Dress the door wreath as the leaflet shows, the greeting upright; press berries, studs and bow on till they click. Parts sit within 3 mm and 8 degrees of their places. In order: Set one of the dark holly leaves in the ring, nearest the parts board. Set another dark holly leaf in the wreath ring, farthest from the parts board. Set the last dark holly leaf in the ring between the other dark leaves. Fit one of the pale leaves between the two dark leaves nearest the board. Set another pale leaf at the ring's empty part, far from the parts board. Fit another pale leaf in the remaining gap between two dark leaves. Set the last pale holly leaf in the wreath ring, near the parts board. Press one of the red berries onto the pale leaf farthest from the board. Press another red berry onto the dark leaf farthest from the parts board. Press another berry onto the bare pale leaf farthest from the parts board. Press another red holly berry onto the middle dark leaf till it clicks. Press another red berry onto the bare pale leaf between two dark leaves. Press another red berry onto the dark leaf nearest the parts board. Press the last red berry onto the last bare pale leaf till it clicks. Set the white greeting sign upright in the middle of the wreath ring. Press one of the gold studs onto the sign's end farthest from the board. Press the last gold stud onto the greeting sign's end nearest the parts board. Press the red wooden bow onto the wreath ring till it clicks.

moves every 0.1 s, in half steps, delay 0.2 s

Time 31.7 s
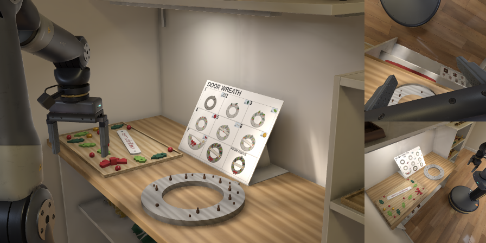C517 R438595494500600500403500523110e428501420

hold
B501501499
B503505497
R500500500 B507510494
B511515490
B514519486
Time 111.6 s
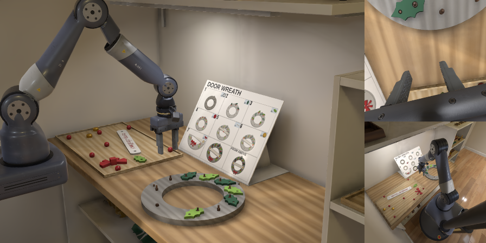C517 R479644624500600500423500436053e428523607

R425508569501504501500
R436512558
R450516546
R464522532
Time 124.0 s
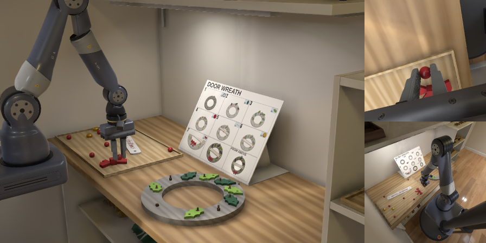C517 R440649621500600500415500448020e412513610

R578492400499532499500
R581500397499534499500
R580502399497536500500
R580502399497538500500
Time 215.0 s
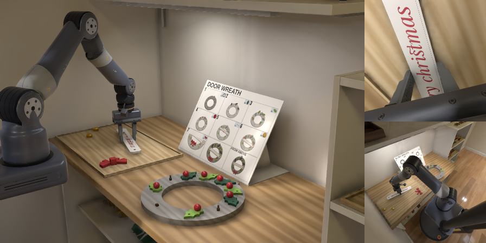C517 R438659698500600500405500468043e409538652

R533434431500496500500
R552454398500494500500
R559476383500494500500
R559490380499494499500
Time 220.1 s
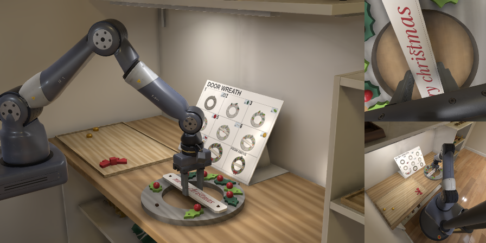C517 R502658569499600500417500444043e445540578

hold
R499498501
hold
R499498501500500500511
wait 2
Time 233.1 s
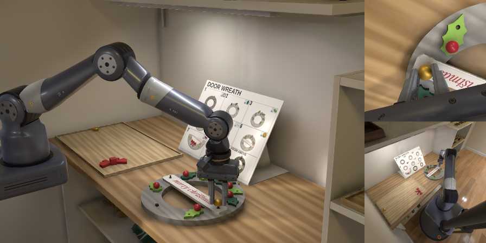C517 R520654543500600500404500528024e450555565

R497504500
hold
hold
hold
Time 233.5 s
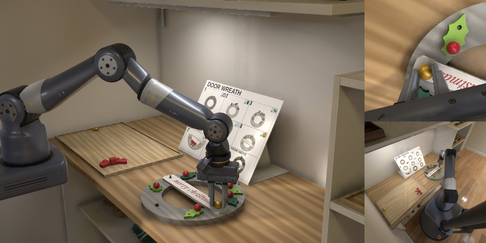C517 R520655543500600500404500528024e450555565

R499504501
R499510501
R499512501
R497514500
hold
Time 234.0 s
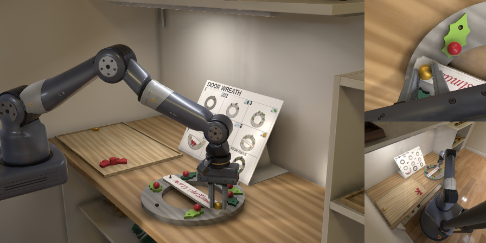C517 R520656543500600500404500528024e451556565

hold
R499504501
R499498501
hold
hold
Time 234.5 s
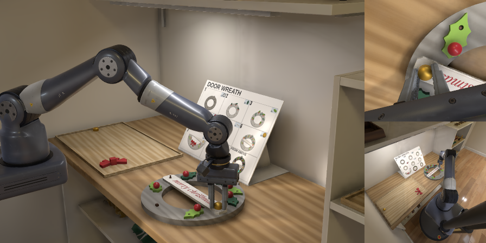C517 R520656543500600500404500528024e451556565

R499498501500500500511
hold
hold
hold
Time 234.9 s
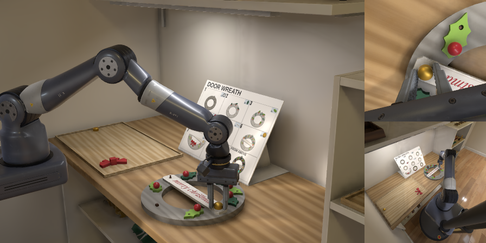C517 R520656543500600500404500528034e451556565

R497498500
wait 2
R497478500
R496458504
R486444523501498499500
R470446546500496500500
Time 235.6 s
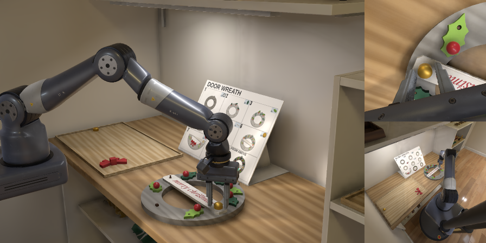C517 R520653543500600500404500528035e450555565

R450458577500494500500
R436478600500492500503
R429490610500490500500
R427494614501488501500
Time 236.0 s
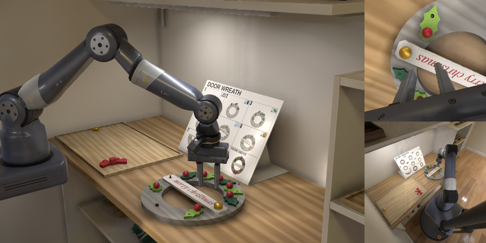C517 R510644558501600500403501524037e443538574

R429496613501488501500
R429498613500488500500
R429498610500486500500
R427498611501486501500
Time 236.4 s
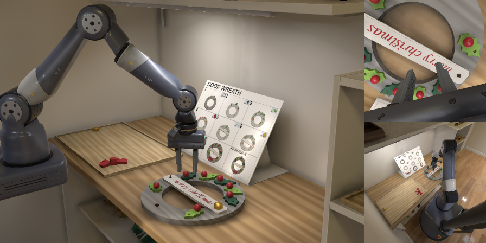C517 R495643583501600500401501515038e434527587

R427498611501486501500
R430498611501486501500
R429498613500484500500
R429500610500484500500
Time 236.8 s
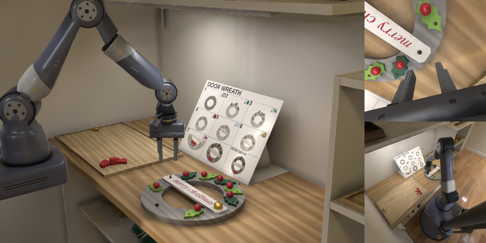C517 R481643605500600500400500505038e428522596

R429500610501484501500
R430498611501484501500
R430498611503484500500
R430500611503484500500
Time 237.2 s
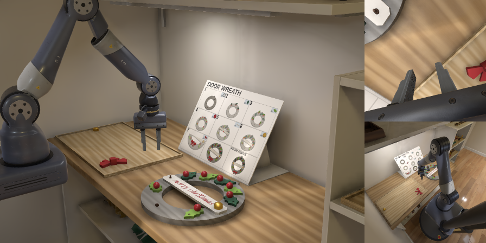C517 R465643629500600499400500493038e420518609

R429500610501484501500
R429498613501484501500
R430498611501484501500
R430500611501486501500
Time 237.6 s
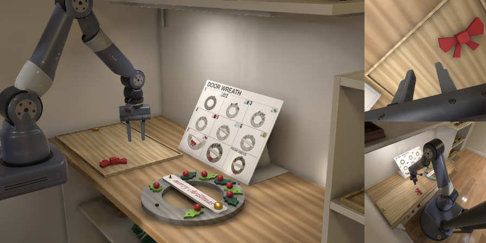C517 R450643653500600500402500481038e412517621

R430500614500486500500
R430500611500486500500
R430500611503486500500
R431500610501486501500
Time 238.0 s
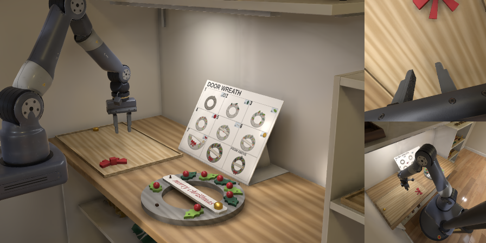C517 R432643681501600499405500469038e402521637

R430500611501486501500
R429500613501488501500
R431498610501490501500
R431500607503490500500
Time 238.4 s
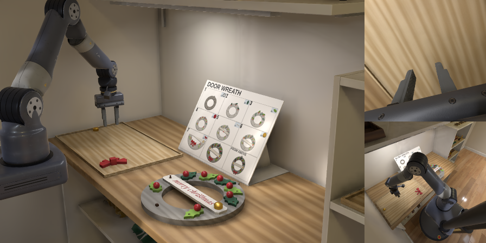C517 R419643703500600499408500460038e396525647

R434504601503490500500
R443508587501492501500
R454514573501496501500
R461518561500496500500
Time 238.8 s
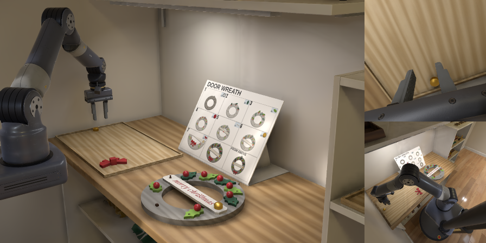C517 R404644726500600500411500454038e388535659

R473520541
R481522527
R490520513503500500500
R496516504
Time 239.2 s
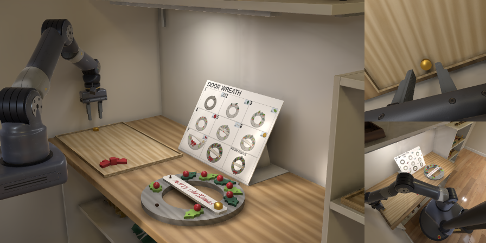C517 R397648738500600499412500452038e384545667

R500510500
R500506500
hold
hold
